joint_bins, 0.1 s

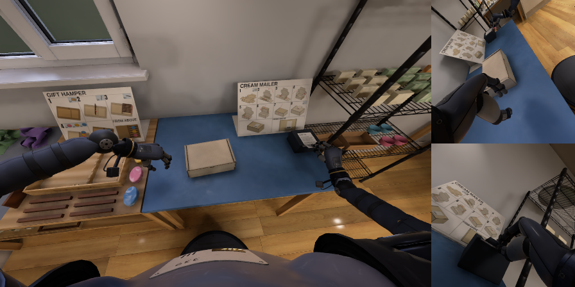R joints -7 59 -26 67 55 52 10, 512 -542 90, 90 2 -44, 44 1 90, 0, tips 15 39 124, 23 51 126, 6 51 125, -10 42 56, -22 42 51. L joints 66 66 -86 114 96 -46 -38, 434 198 137, 0 0 -100, -25 97 0, 33, tips 15 -22 124, 24 -71 125, 6 -71 125, -10 -40 66, -22 -39 59. Torso joints 724. Base. Head -5 52. Camera 125 -7 668, 61 -5 -79, -9 -100 0

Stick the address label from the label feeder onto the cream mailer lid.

123 133 133 136 133 125 125 0 128 128 128 128 128 128 128 128 128 128 128 128 128 128 128 128 128 128 128 128 128 128 90 128 128 128 128 128 128 128 128 128 128 128 128 128 128 128 128 128 128 128 128 128
